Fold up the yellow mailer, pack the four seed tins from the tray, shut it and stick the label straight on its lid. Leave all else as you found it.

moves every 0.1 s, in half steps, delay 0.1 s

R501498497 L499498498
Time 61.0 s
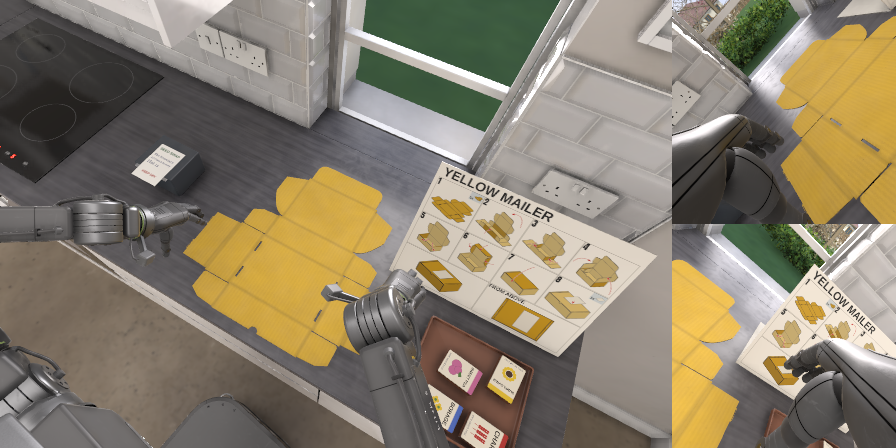C561 R529659299500600500560500580081t513490603i518589604m503590605r489590602l476588586e530621205 L427680338500600500440500420081t513510603i518411604m503410605r489410602l476412586e338630305

R501496497 L499496498
R499488498e501490502 L501488497e503488501
R499478498e501478502 L501476497e503476501
R498464497e501464502 L501464497e501462502
R499452496e501454502 L498452497e501452502
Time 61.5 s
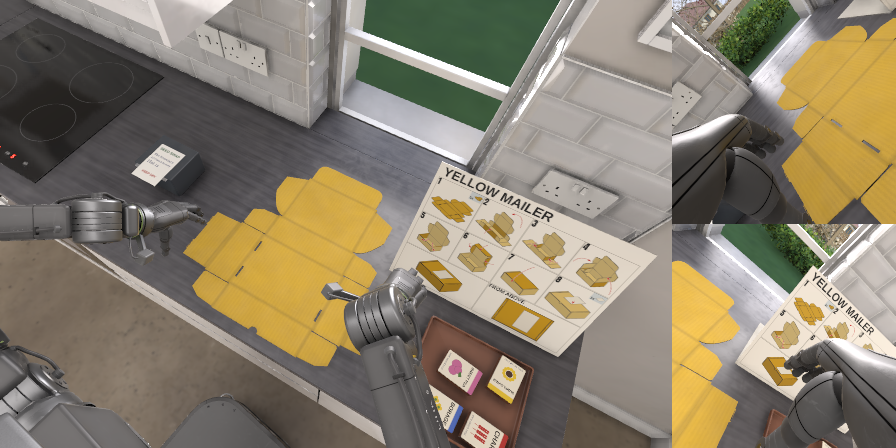C561 R529657299500600500560500580081t513490603i518589604m503590605r489590602l476588586e530618205 L427677338500600500440500420081t513510603i518411604m503410605r489410602l476412586e339627305

R499440496e498446501 L498440497e502444499
R501434497e497444502 L498434497e501442497
R499438498e498446504 L499436498e502444499
R499442498e499448503 L501442497e503444501
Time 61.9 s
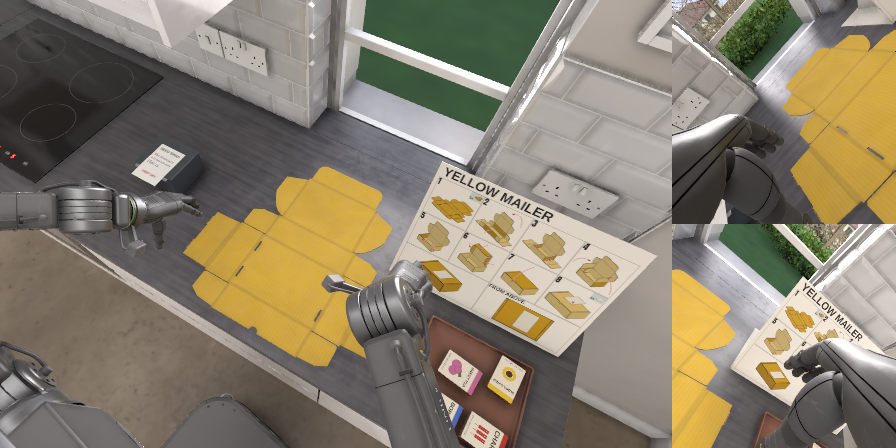C561 R529647299500600500560500580081t513490603i518589604m503590605r489590602l476588586e530608205 L427668338500600500440500420081t513510603i518411604m503410605r489410602l476412586e338618304

R499446498e501448502 L501446497e503444501
R501446497e501448502 L501446497e503444501
R501448497e501448502 L499446498e501446502
R499446496e501446502 L499444498e501446502
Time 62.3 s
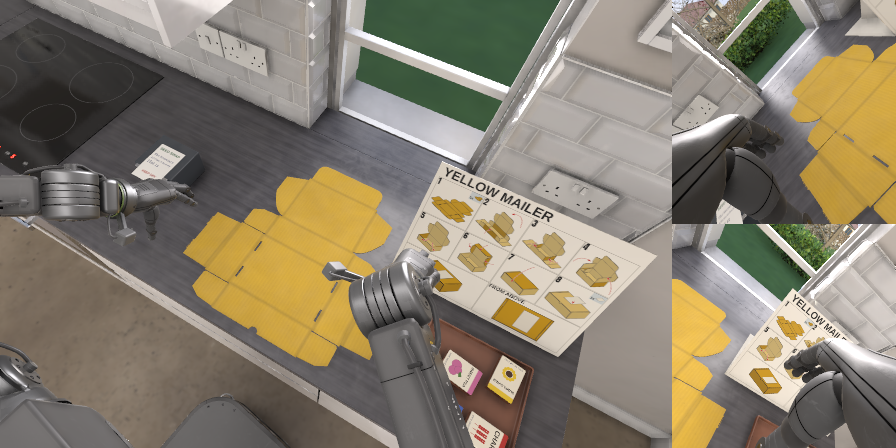C561 R529638299500600500560500580081t513490603i518589604m503590605r489590602l476588586e530599205 L427658338500600500440500420081t513510603i518411604m503410605r489410602l476412586e338609304

R499444496e501446502 L499444498e501444502
R499442498e499444503 L501444497e503442501
R499442498e499446503 L501444497e503444501
R499448498e499448503 L499446496e503446501
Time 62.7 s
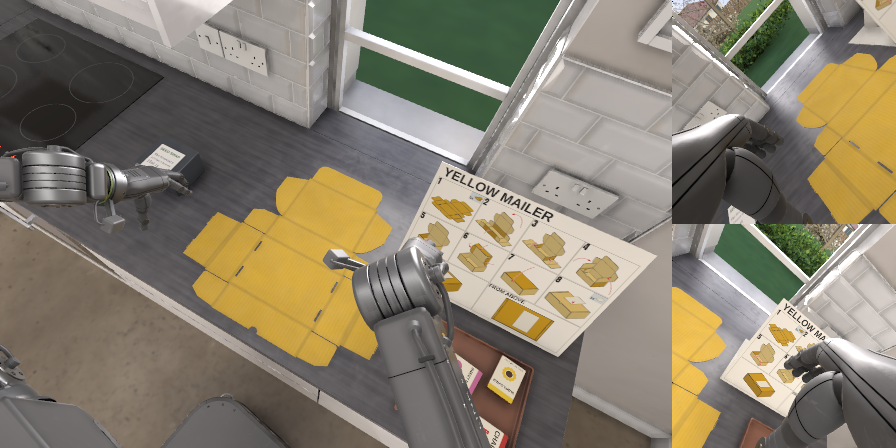C561 R529628299500600500560500580081t513490603i518589604m503590605r489590602l476588586e530590206 L427649338500600500440500420081t513510603i518411604m503410605r489410602l476412586e339599304

R499448496e501450502 L498448497e501448502
R499446496e501448502 L498446497e501446502
R499444496e501446502 L499444498e503444501
R501444497e499446503 L501444497e503444501
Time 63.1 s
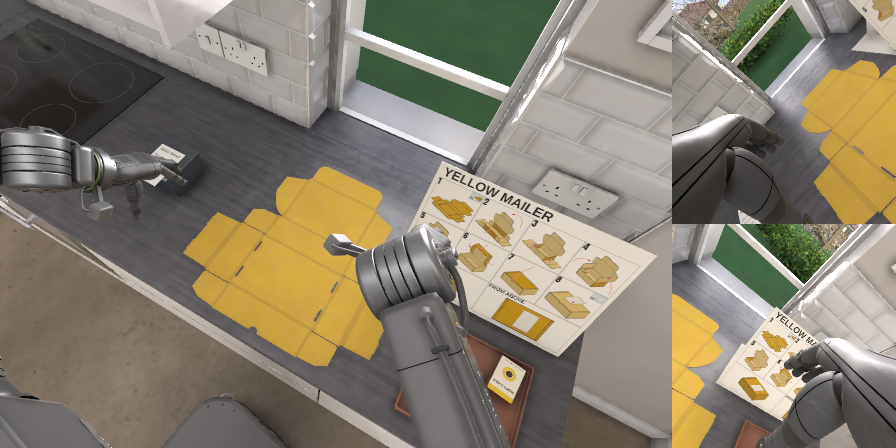C561 R529619299500600500560500580081t513490603i518589604m503590605r489590602l476588586e530581205 L427640338500600500440500420081t513510603i518411604m503410605r489410602l476412586e338590304

R499448498e499448503 L501448497e503446501
R499450498e499450503 L501448497e503448501
R499450498e501450502 L499450498e501450502
R501456497e503450501 L498456497e502450503
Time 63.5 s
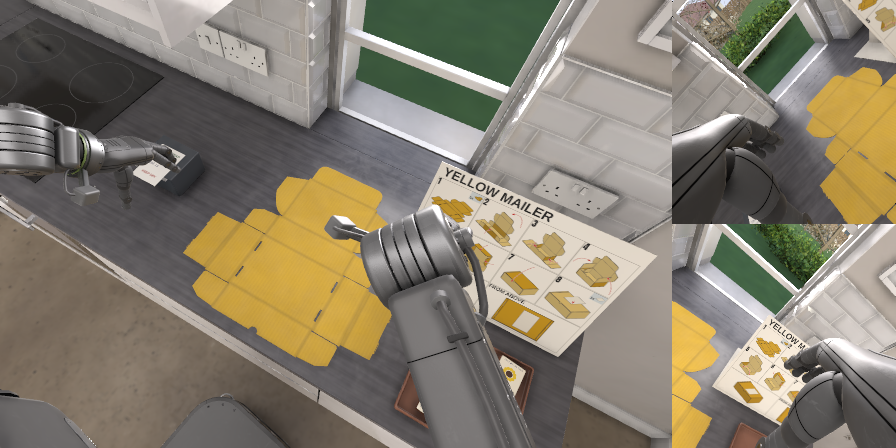C561 R529610299500600500560500580081t513490603i518589604m503590605r489590602l476588586e530572205 L427631338500600500440500420081t513510603i518411604m503410605r489410602l476412586e339582304

R499466496e503458501 L498466497e501456504
R499480496e503472501 L499478496
hold
L501496497
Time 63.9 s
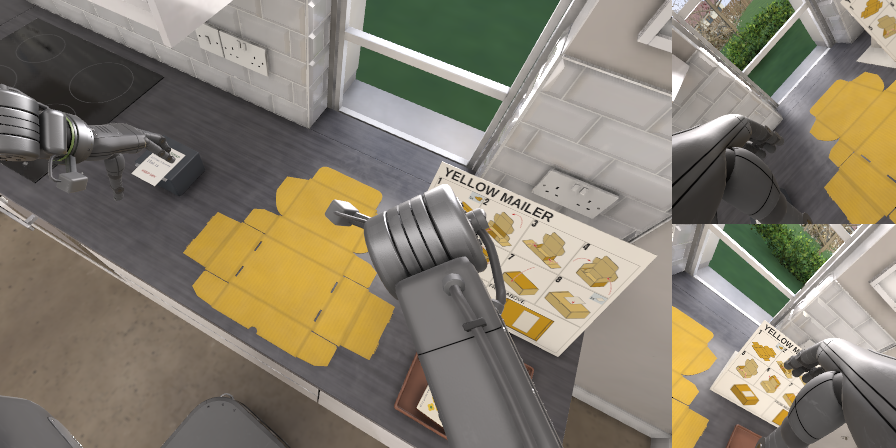C561 R529605299500600500560500580081t513490603i518589604m503590605r489590602l476588586e530567205 L427626338500600500440500420081t513510603i518411604m503410605r489410602l476412586e338576305

hold
hold
hold
hold
B499500506
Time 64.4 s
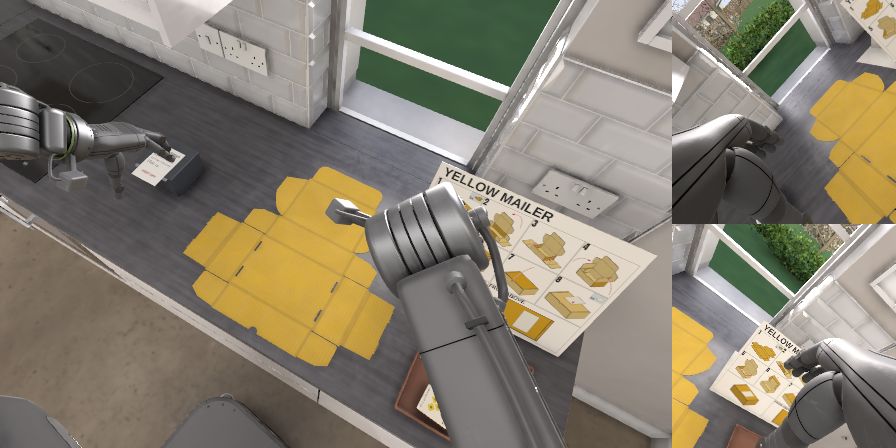C561 R529605299500600500560500580081t513490603i518589604m503590605r489590602l476588586e530566205 L427626338500600500440500420081t513510603i518411604m503410605r489410602l476412586e339576305

B498501521
B497503537
B496503546
B496503543
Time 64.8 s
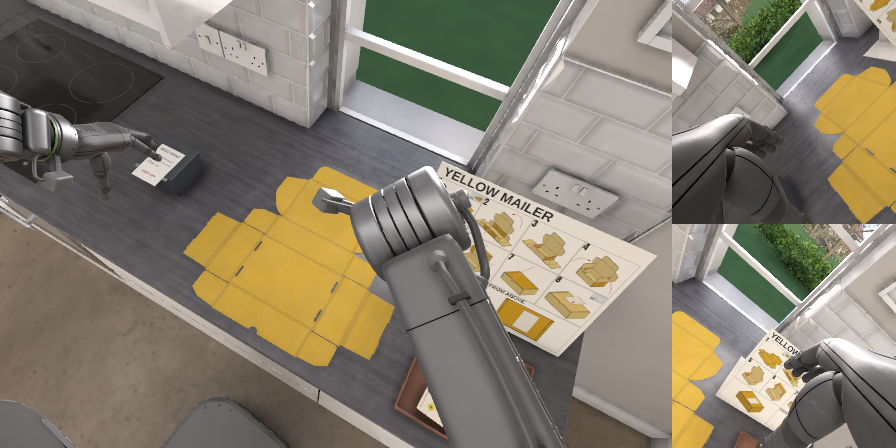C561 R522605307500600500554500584081t513490603i518589604m503590605r489590602l476588586e529566215 L417626338499600500446500416081t513510603i518411604m503410605r489410602l476412586e329576296

B497502529
hold
hold
hold
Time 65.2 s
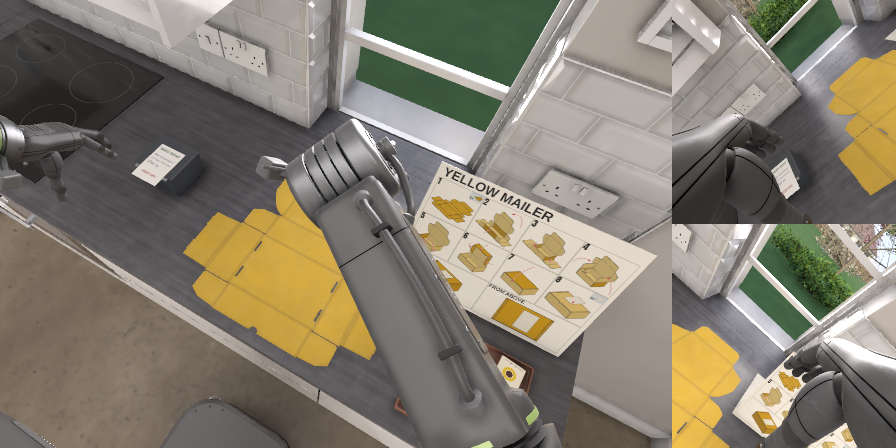C561 R512605314500600500548500588081t513490603i518589604m503590605r489590602l476588586e528567221 L405626337500600500452500412081t513510603i518411604m503410605r489410602l476412586e324576291

hold
hold
hold
hold
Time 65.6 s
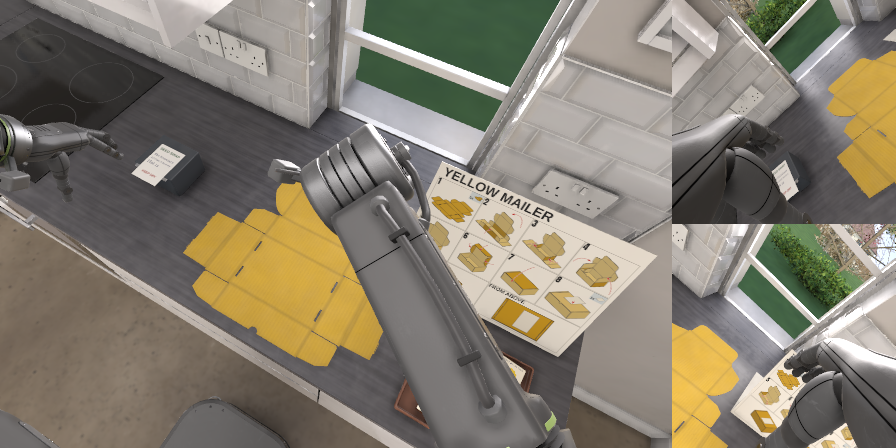C561 R514605313500600500548500588081t513490603i518589604m503590605r489590602l476588586e528566221 L407626337500600500452500412081t513510603i518411604m503410605r489410602l476412586e324576291

hold
hold
hold
Lm500503500
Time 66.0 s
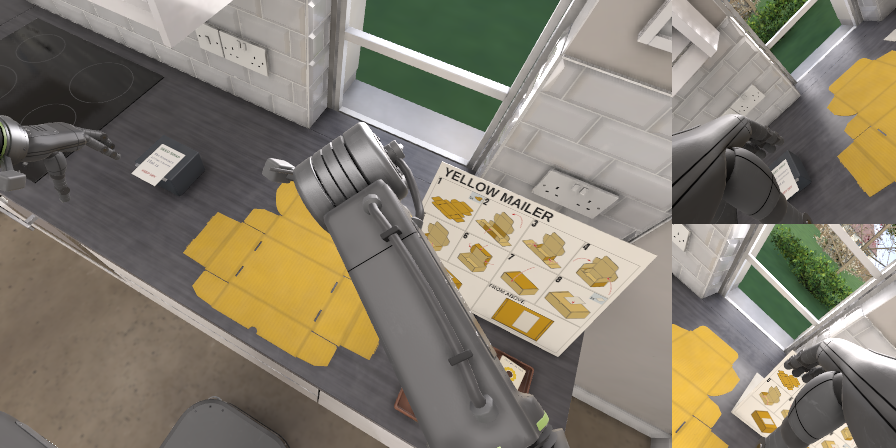C561 R513605313500600500548500588081t513490603i518589604m503590605r489590602l476588586e528566221 L406626337500600500452500412081t513510603i518411604m503410605r489410602l476412586e324576291

Li498500500m500520498r500513501l500504502
Li496500500m501543484r500537494l502524506
Li496500500m502547463r502552471l505549493
Li497500500m501529463r502540456l506549469
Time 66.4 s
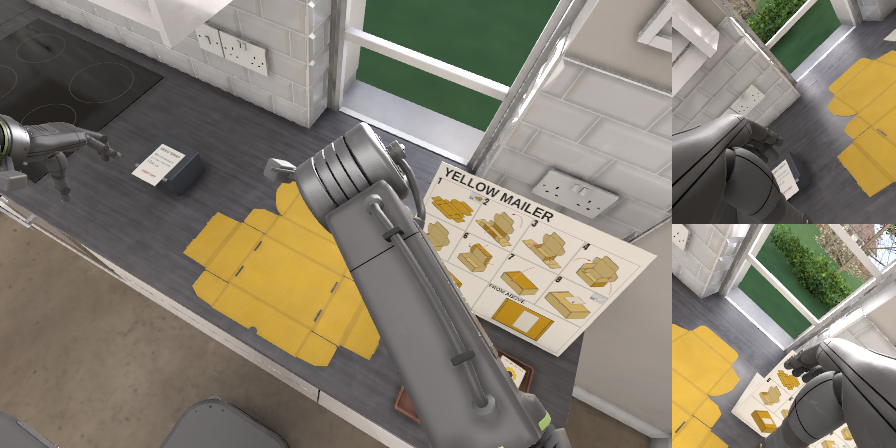C561 R513605313500600500548500588081t513490603i518589604m503590605r489590602l476588586e528566221 L406626337500600500452500412071t513510603i515411604m504444597r489437600l477428591e324576291

Lm501510477r502519464l504528462
Lm500502493r501503484l501507472
Lm500501496l500500491
Lr500499496l501500496
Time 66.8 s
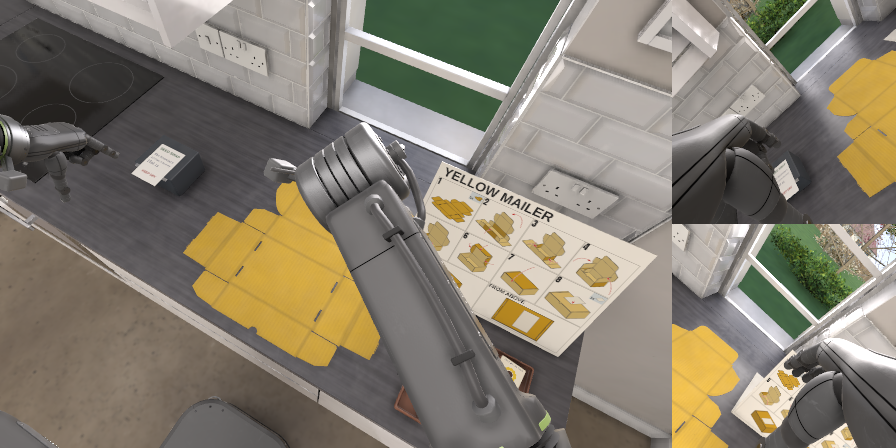C561 R513605313500600500548500588081t513490603i518589604m503590605r489590602l476588586e528566221 L406626337500600500452500412061t513511603i513411604m505463566r492467560l482468553e324576291

L496500500
L486502507501498497500r500500498
L469506519499494494500r500500499e477530493
L451512532499492489500e464552490
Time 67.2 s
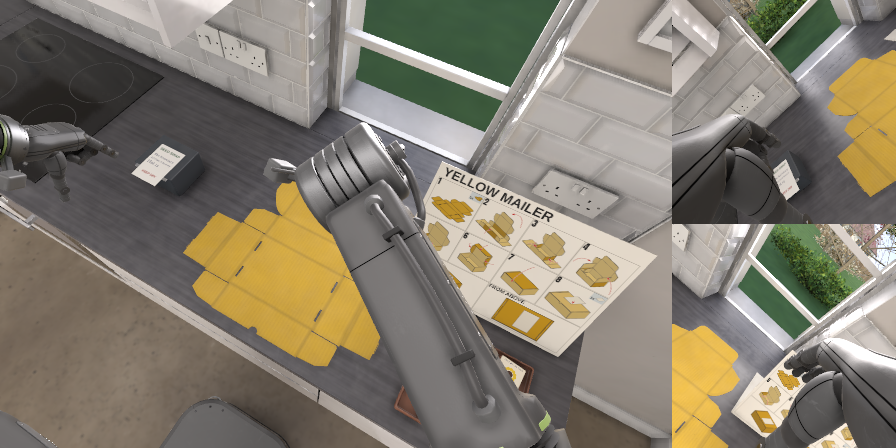C561 R513605313500600500548500588081t513490603i518589604m503590605r489590602l476588586e528567221 L405626338500600500453500412061t513511603i513411604m505463563r492466556l483468551e322578291

L438526542499492487500r500500499e453576489
L435546546496494486500e452604496
L448568544492498484500e461626505
L476590538492508484500e478642519
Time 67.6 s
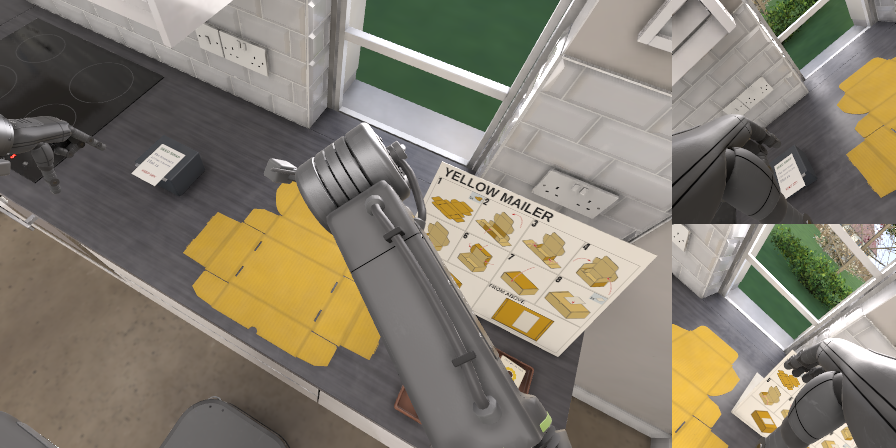C561 R513605313500600500548500588081t513490603i518589604m503590605r489590602l476588586e528567221 L396631346508600498456502410061t513511603i513411604m505463563r492466556l483468551e314595290

L515606528491518486500e500654538
L562616515493532490500e531654556
L605614502495544494500e560648571
L642600486500554500500e586622583
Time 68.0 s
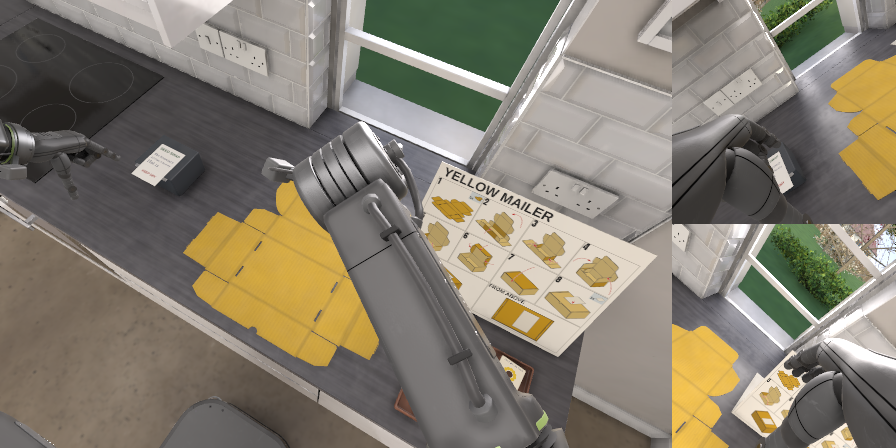C561 R513605313500600500548500588081t513490603i518589604m503590605r489590602l476588586e528566221 L399649351516598491447501416061t513511603i513411604m505463563r492466556l483468551e317620297

L664580472507560506500e609592590
L668560458513564509500e619562588
L657544453519562513500e619536579
L634530452520554515500e608516566
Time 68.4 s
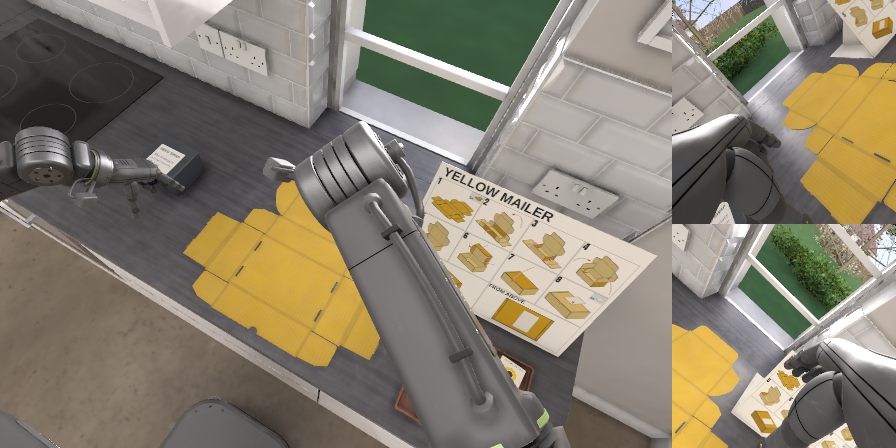C561 R513605314500600500548500588081t513490603i518589604m503590605r489590602l476588586e528566221 L425663347510599489421501439061t513511603i513411604m505463563r492466556l483468551e335633312

L607518459519544513500e588500551
L574510470516532510500e568494537
L542504480511520506500
L517500490505510502500
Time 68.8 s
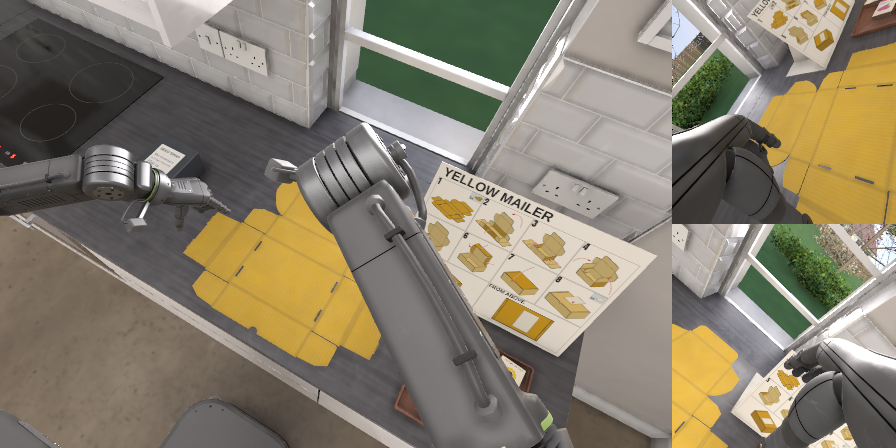C561 R514605313500600500548500588081t513490603i518589604m503590605r489590602l476588586e528566221 L442667341500600498408500461061t513511603i513411604m505463563r492466556l483468551e348633319

hold
hold
hold
hold
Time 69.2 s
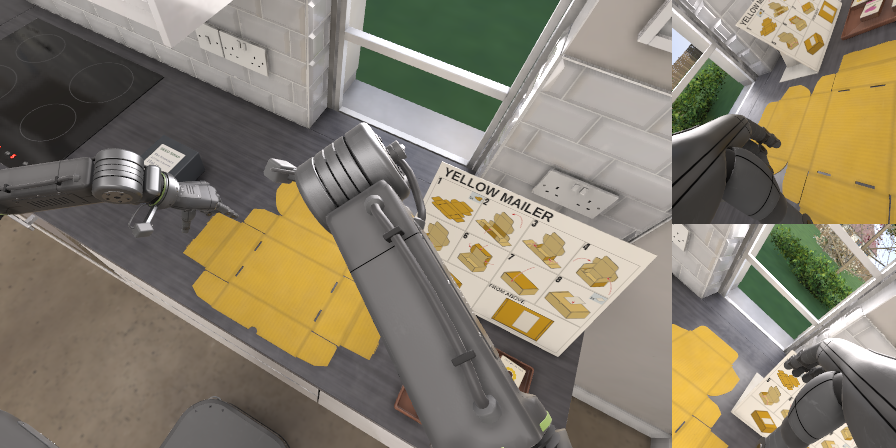C561 R513605313500600500548500588081t513490603i518589604m503590605r489590602l476588586e528566221 L443667340500600500407500463061t513511603i513411604m505463563r492466556l483468551e348633319

hold
hold
L498498496
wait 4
Ri499500500m500489500r500496501
Ri497500500m500467492r500476499l501487505
Ri496500500m501453473r501449481l504461502
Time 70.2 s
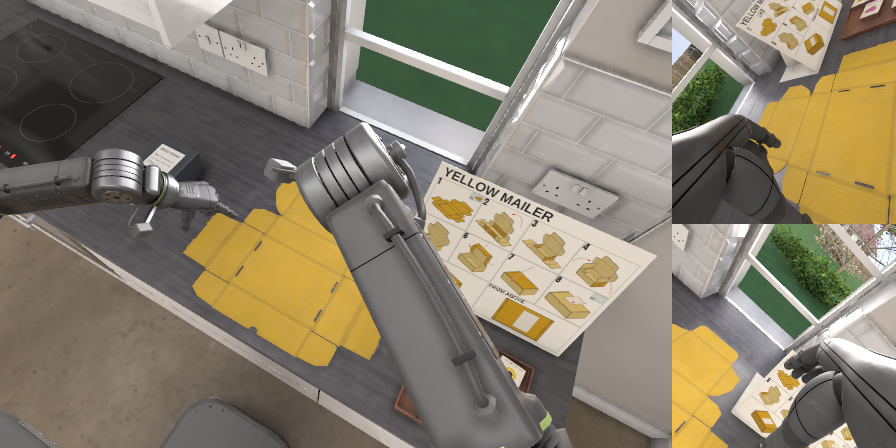C561 R513605313500600500548500588080t513490603i517589604m503575604r489582603l477585587e528566221 L443667340500600500407500463061t513511603i513411604m505463563r492466556l483468551e348633319

Ri496500500m502461461r502451459l506447481
Rm502481467r503472456l505461461
Rr502494472l503484465
Rm500499494r500500490l501499483
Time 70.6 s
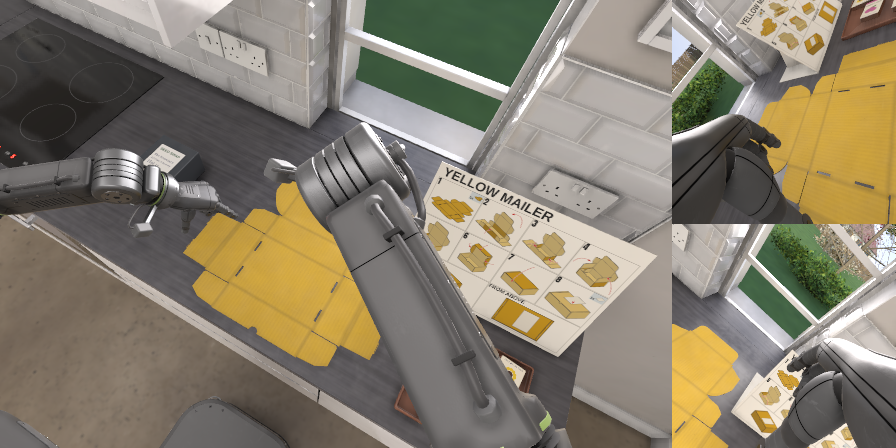C561 R513605313500600500548500588061t513489603i513589604m505537564r492534558l482532556e528566221 L443667340500600500407500463061t513511603i513411604m505463563r492466556l483468551e348633319

Rr500500498l500502495
R501508493498494501500t500504501i500492500r500500499l500501497 L514506493500502500500
R505532482494482501500t500508500i500486493 L547526482500510500500
R509558472489468501500t500511496i500485489 L580544473500516500500
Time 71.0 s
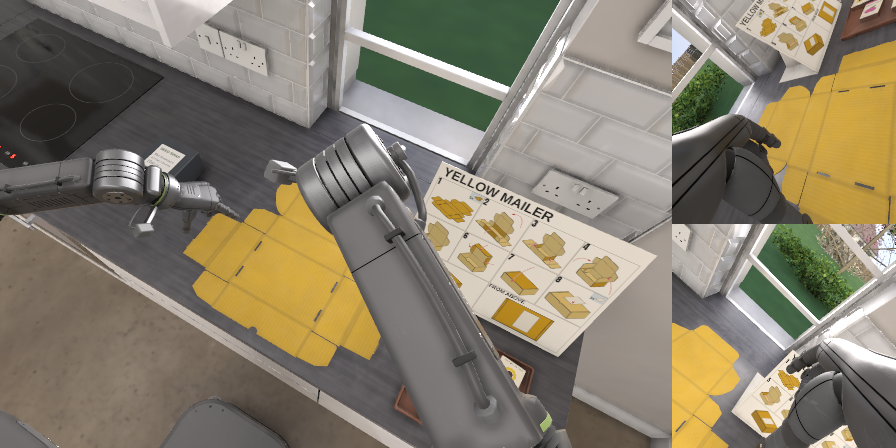C561 R513607312500600499545501589052t513493604i513579603m505537563r492534556l482533550e529568220 L446668339500600500406500465061t513511603i513411604m505463563r492466556l483468551e351634320

R512574464486460502500t500513490i500490488 L604556467502522499500
R514580460486458502500t500511487i500497494 L612560465502522499500
R513578461486456502500t500509496i500496499m500500499e534546478 L614562464502522499500
R510580460486456502500t499498500i500500499e531546481 L609562464502522499500
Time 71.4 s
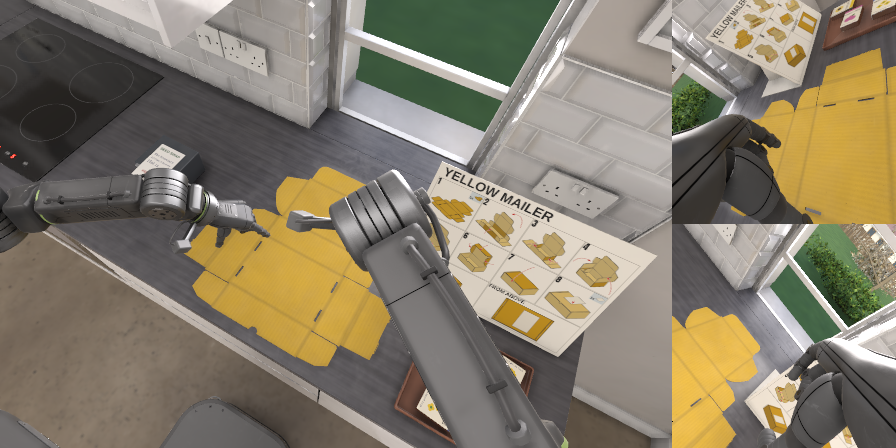C561 R516620306500600490522509597032t513508593i513570592m505537562r492534555l482533550e535576216 L464678334500600499403499477061t513511603i513411604m505463563r492466556l483468551e367641322

R508586461486456502500t500501498i500500499e528548485 L607564465502522499500
R505596460488456503500t500508496i501493498m500500499r500500499l500500499e529554482 L596572468502520499500
R503608459493458503500t501517495i502486497m500500497r500500497l500500498e528558480 L571590478502516499500
R499616461497462504500t500498499i500502500m500500501r500500501l501500500e527562478 L544592486
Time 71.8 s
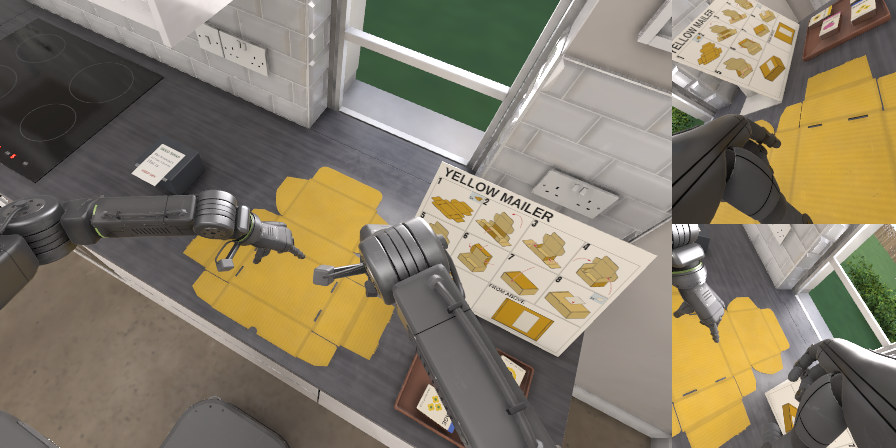C561 R517636300502599484497516599021t513516591i514562591m505537561r492534554l482533549e540584212 L480691329499600500401499489061t513511603i513411604m505463563r492466556l483468551e383646320

R494622463504468505500t500493500r500500501l500500501e526564475 L519566493
R486626467513476505500e522562472 L505532496
R482628471520484506500t500497499e519564471
R476630473525490506500e519580471
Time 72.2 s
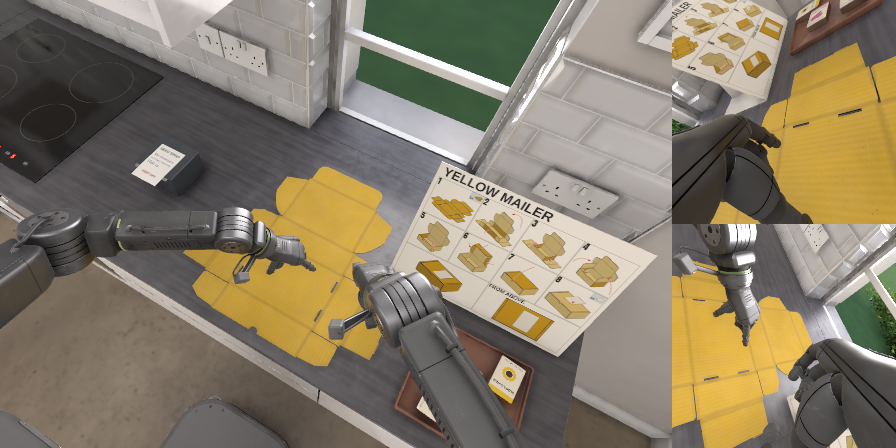C561 R516657295502599490481511598031t513509591i513569591m505537563r492534555l482533550e544595207 L483699329500600500400500490061t513511603i513411604m505463563r492466556l483468551e386650318

R476630476528494507500e517588474
R475628479529496506500
R475628479529498506500
R475630481528498507500
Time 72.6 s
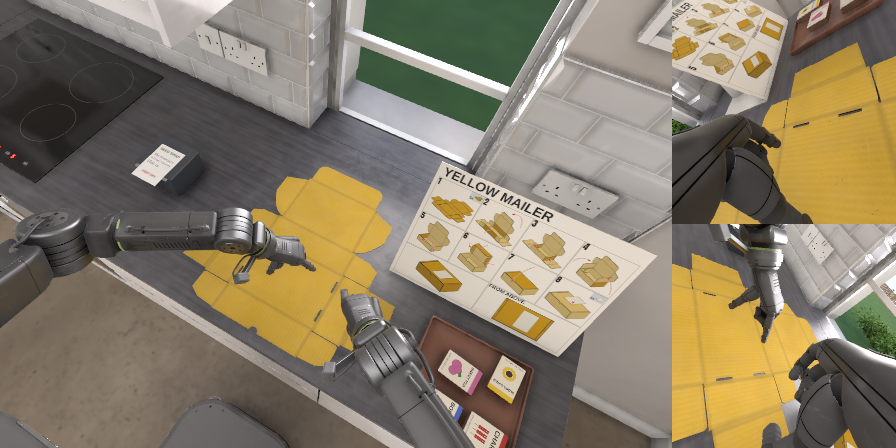C561 R513680292499600506478494597031t513509591i513570591m505537563r492534555l482533550e547609203 L483699329500600500400500490061t513511603i513411604m505463563r492466556l483468551e386649318

R480630485520498506500
R484616490512498503500
R491576495
hold
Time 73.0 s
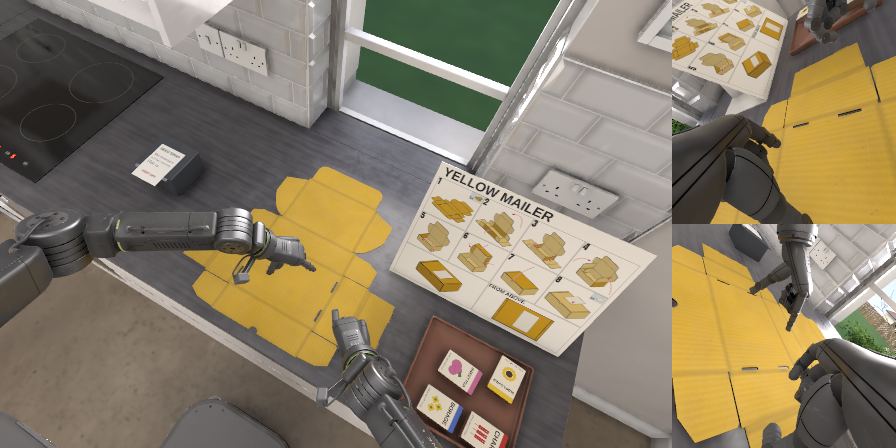C561 R510699290496599515477485596031t513509591i513570591m505537563r492534555l482533550e546623203 L483699329500600500400500490061t513511603i513411604m505463563r492466556l483468551e386649318

hold
hold
hold
hold
hold
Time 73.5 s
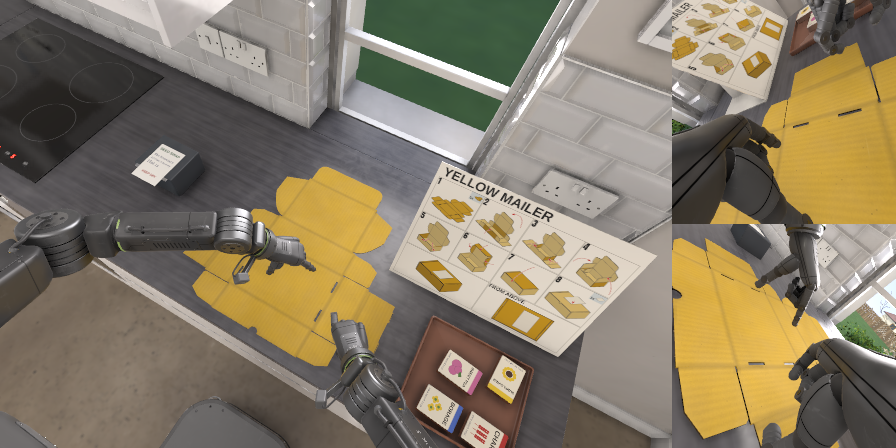C561 R510700290496599515477485596031t513509591i513570591m505537563r492534555l482533550e546624203 L483699329500600500400500490061t513511603i513411604m505463563r492466556l483468551e386649318

hold
L496498500
hold
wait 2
R494540501 L496536500
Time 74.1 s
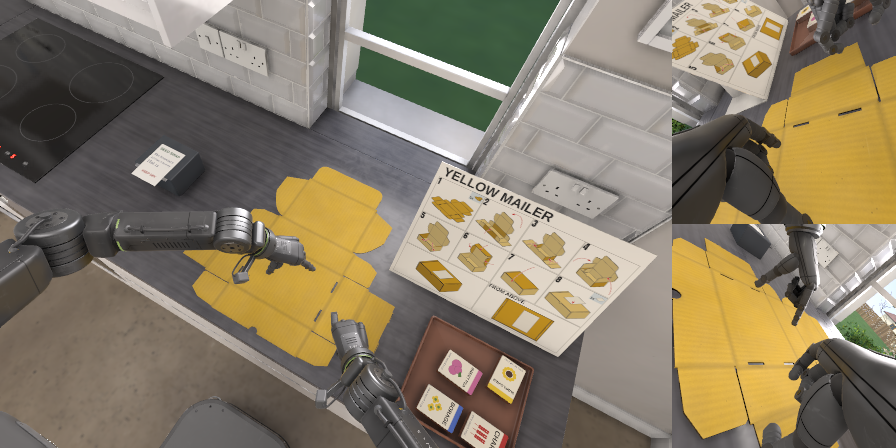C561 R510700290496599515477485596031t513509591i513570591m505537563r492534555l482533550e546624203 L483699329500600500400500490061t513511603i513411604m505463563r492466556l483468551e386649318

R492574502 L494568501498502501500
R492572502 L493576499
R496542500 L496562500
L496544497
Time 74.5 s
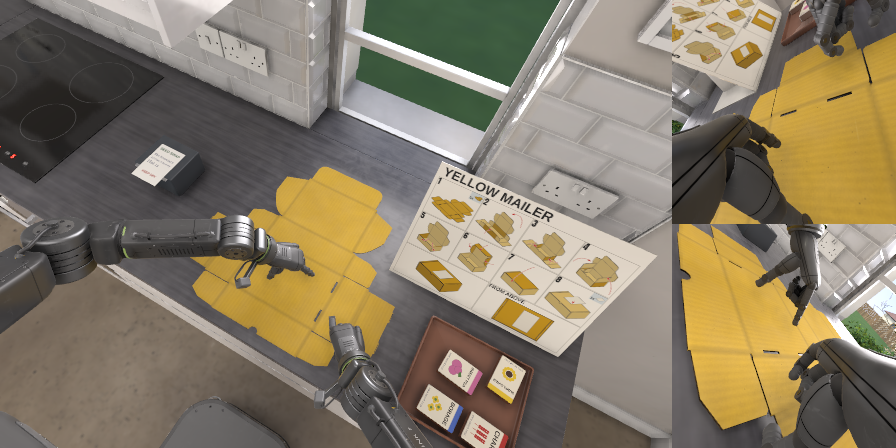C561 R510711291496599515477485596031t513509591i513570591m505537563r492534555l482533550e544631205 L482710329499600499400499491061t513511603i513411604m505463563r492466556l483468551e387654315

L496534497
hold
hold
L496524500
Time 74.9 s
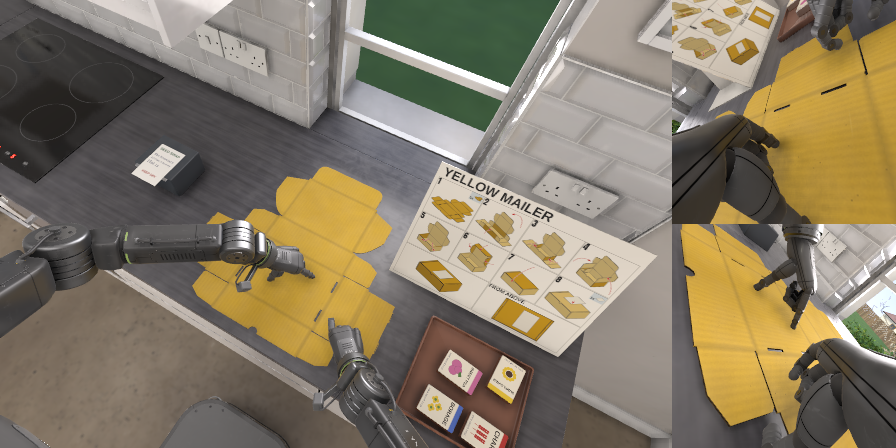C561 R509711290497599515477484596031t513509591i513570591m505537563r492534555l482533550e544631205 L482712329500600500400500491063t511512603i511410603m505463563r492466556l483468551e388654314

Lt502498501i502501501
Lt502498501
Lt502497501
Lt503497501i503501500
hold
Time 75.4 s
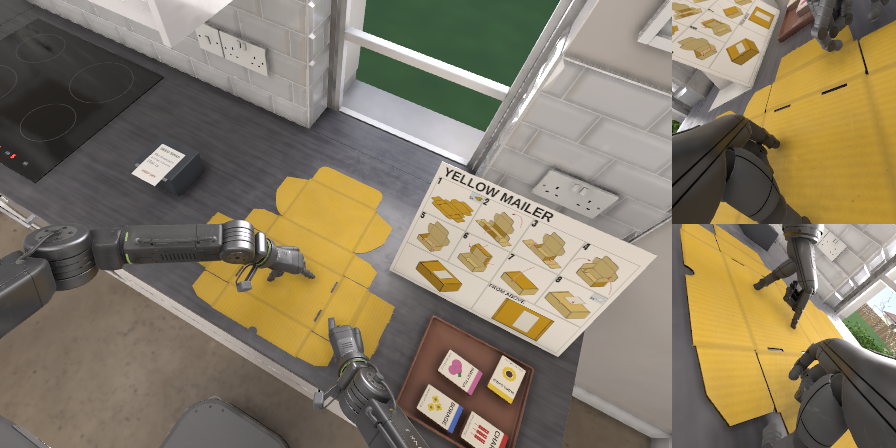C561 R509711290496599515477484596031t513509591i513570591m505537563r492534555l482533550e544631205 L483712329500600500400500491063t512513602i512411604m505463563r492466556l483468551e388654314

R501500502 Lt503496502
Lt503495502
R501500502 Lt503494502
hold
Lt503494502
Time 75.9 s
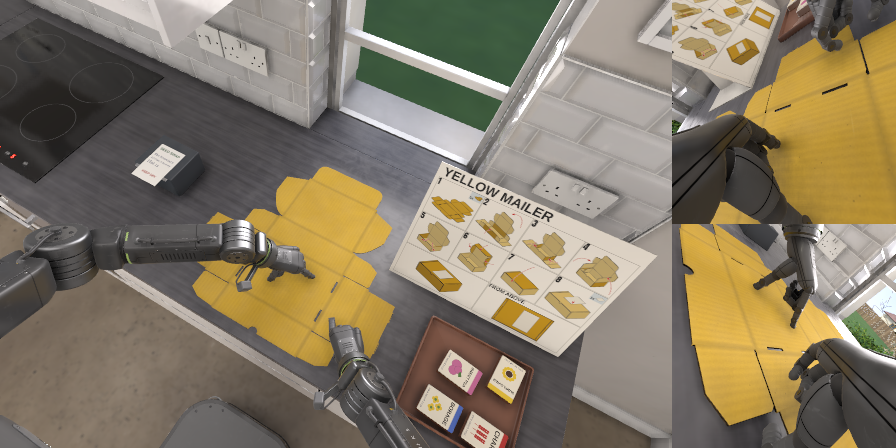C561 R510711290496599515477484596031t513509591i513570591m505537563r492534555l482533550e544631205 L483712329500600500400500491063t512513603i513411604m505463563r492466556l483468551e388654314

hold
Lt503493502
R497504504
R494514505501500502500 L495524498t503492502
R488518508 Lt503492503
R485514509 Li503500500
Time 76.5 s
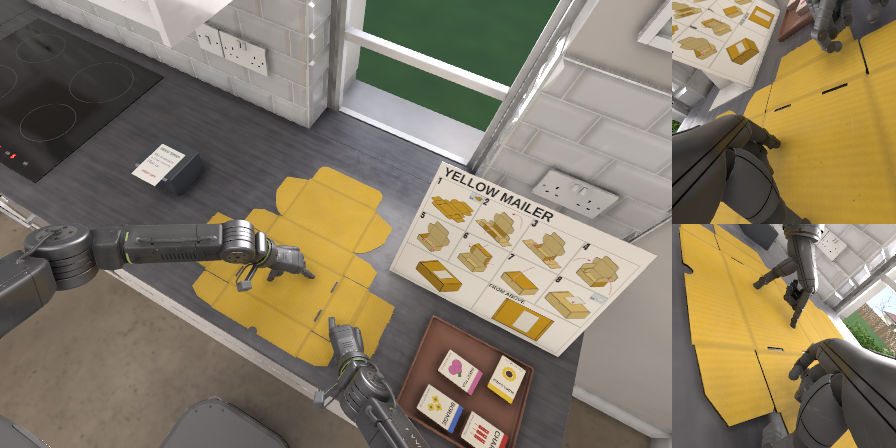C561 R509712291496599515477484596031t513509591i513570591m505537563r492534555l482533550e544633206 L483712329500600500400500491063t512513602i513411604m505463563r492466556l483468551e388654314

R481506511 Lt504491503
R483502510
R485500509 Lt503491503
Rt502500500 Lt503490503
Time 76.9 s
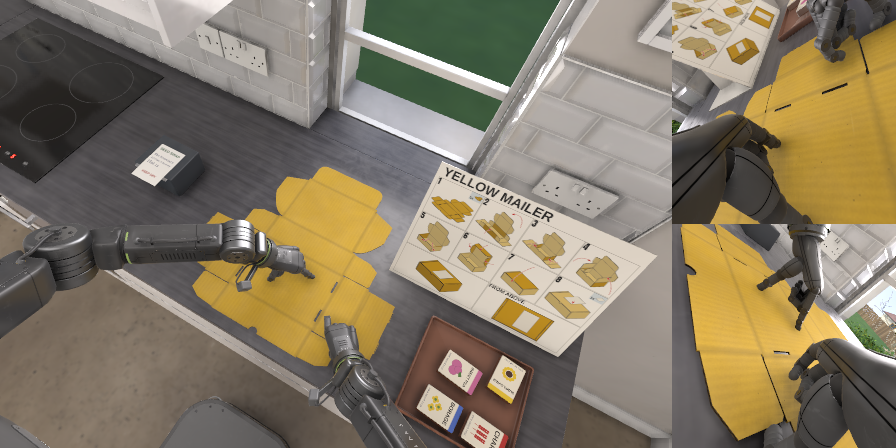C561 R507713292496599515477484596032t510509591i513570591m505537563r492534555l482533550e543634208 L483712329500600500400500491062t512512603i513411604m505463563r492466556l483468551e388654314

R490496507t504500500
R492490506t505501500 Lt504490503
R492482506t506501500
R490474507t507502499e506484504 Lt504489503
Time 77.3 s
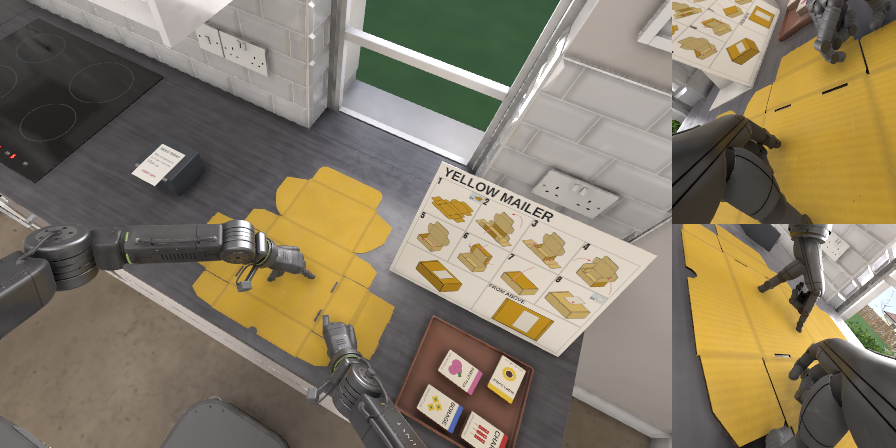C561 R506712292496599515477484596033t509507591i513570591m505537563r492534555l482533550e543634208 L483712329500600500400500491062t512512603i513411604m505463563r492466556l483468551e388654315

R486466509503502501500t508503499e507482501
R483460510507502501500
R477456513510502502500t509504498 Lt504488503i502500499
R474456515512500503500 Li502499499
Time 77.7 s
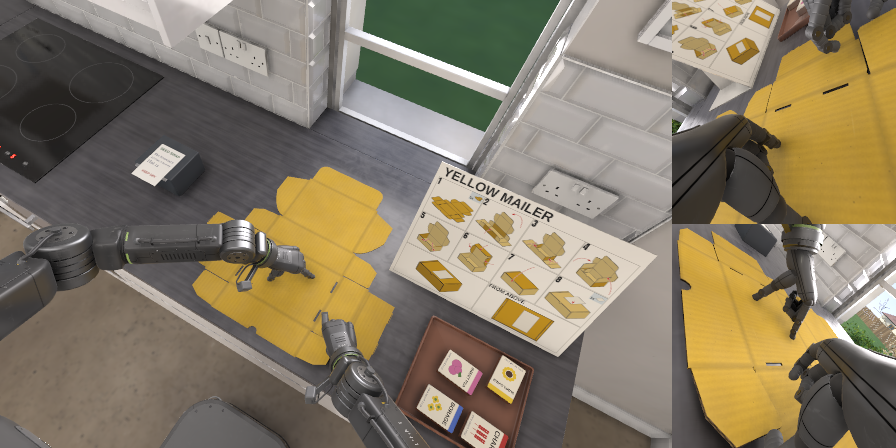C561 R505707293496598517477482596034t510507592i513570591m505537563r492534555l482533550e545631207 L483712329500600500400500491062t512512603i513411604m505463563r492466556l483468551e388655315

R468460517513500505500t509505498
R466464521513500505500t507503499 Lt507487504i502498499
R468466517513502505500t498499500 Lt507488504i502498499
R468470517515500504500t495497501 Li502498499
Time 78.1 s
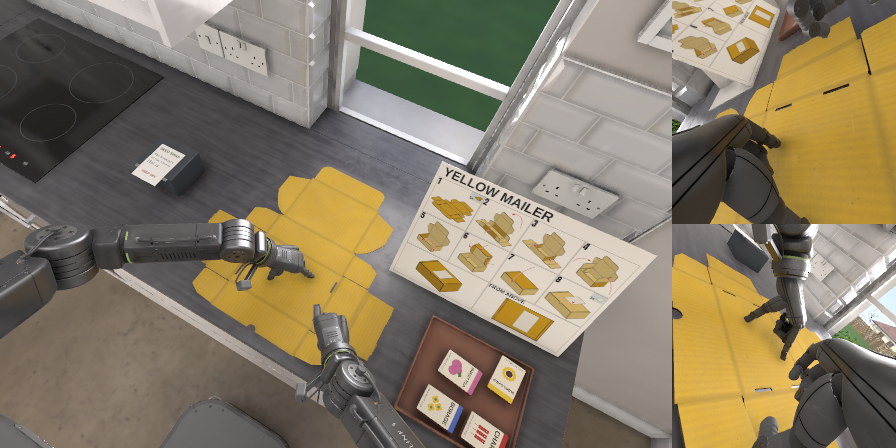C561 R500700296494597525477475594029t518512590i513570591m505537563r492534555l482533550e544633206 L482711329500600500400500491062t511511603i513411604m505463563r492466556l483468551e388655315

R466480518 Lt507489503i502498499
R462494522507500501500 Li502498499
R456506525 Lt508489503
R449516528t499500500 Li501497498
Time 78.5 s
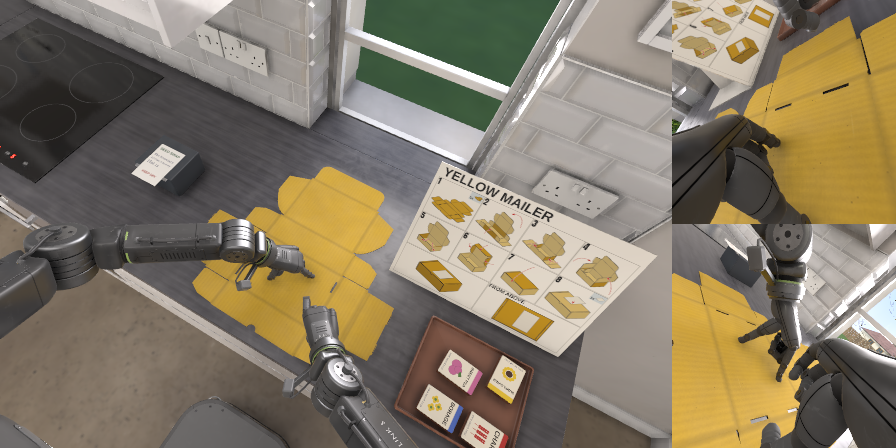C561 R494697299493595530478469593031t513509591i513570591m505537563r492534555l482533550e543637209 L482712329500600500400500491062t511511603i513410603m505463563r492466556l483468551e388655315

R444522531 Lt508489503
R440528533
R446536530 Lt509489503
R453542527e472540540
